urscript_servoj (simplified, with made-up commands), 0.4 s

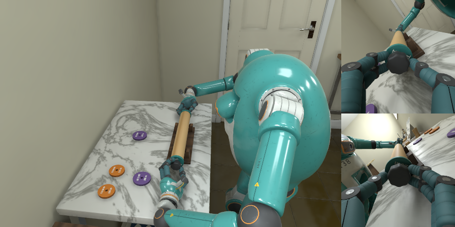R joints 7 53 -13 97 144 -75 24, 332 -207 52, 1 100 1, 84 -1 -54, 33, tips 0 -25 145, 12 25 147, -12 24 146. L joints 25 72 -49 96 -7 65 105, 339 198 52, -1 -100 1, -75 0 -66, 32, tips 0 27 146, 12 -23 147, -12 -23 147. Torso joints 478. Base. Camera 234 934 721, 13 -85 -51, -99 -14 -3
right: servoj([0.1263, 0.9267, -0.2182, 1.6858, 2.5082, -1.3010, 0.4205])
right: rq_move(189)
right: set_thumb([0.000, -0.025, 0.145])
right: set_index([0.012, 0.025, 0.147])
right: set_middle([-0.012, 0.024, 0.146])
left: servoj([0.4439, 1.2631, -0.8503, 1.6830, -0.1282, 1.1392, 1.8387])
left: rq_move(189)
left: set_thumb([0.000, 0.027, 0.146])
left: set_index([0.012, -0.023, 0.147])
left: set_middle([-0.012, -0.023, 0.147])
set_torso([0.478])
set_base([0.000, 0.000, 0.0000])

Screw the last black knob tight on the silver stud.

right: servoj([0.1053, 0.8308, -0.1117, 1.6880, 2.3978, -1.3667, 0.0092])
right: rq_move(174)
right: set_thumb([0.000, -0.029, 0.145])
right: set_index([0.012, 0.028, 0.147])
right: set_middle([-0.012, 0.027, 0.146])
left: servoj([0.5262, 1.2999, -0.9841, 1.6846, -0.0395, 1.1348, 2.2503])
left: rq_move(168)
left: set_thumb([0.000, 0.031, 0.146])
left: set_index([0.012, -0.029, 0.147])
left: set_middle([-0.012, -0.029, 0.147])
set_base([0.000, 0.000, 0.0001])
